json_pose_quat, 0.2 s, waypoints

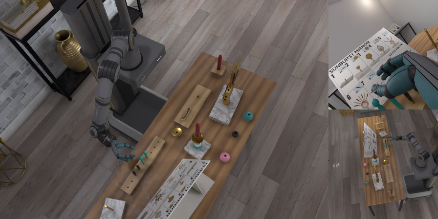R 396 -425 906, 87 49 -6, 49 -87 2, 19, tips 13 23 104, 20 55 106, 5 55 105. Base. Camera 851 -629 2103, -33 34 -88, 83 55 -10
{"arm": {"position": [0.396, -0.425, 0.906], "rotation": [0.167, -0.704, -0.192, -0.663], "gripper": 0.019, "thumb": [0.013, 0.023, 0.104], "index": [0.020, 0.055, 0.106], "middle": [0.005, 0.055, 0.105]}, "base": [0.000, 0.000, 0.000]}

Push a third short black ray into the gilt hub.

{"arm": {"position": [0.382, -0.477, 0.873], "rotation": [0.128, -0.705, -0.141, -0.684], "index": [0.019, 0.055, 0.106], "middle": [0.006, 0.055, 0.105]}, "base": [0.000, 0.000, 0.001]}
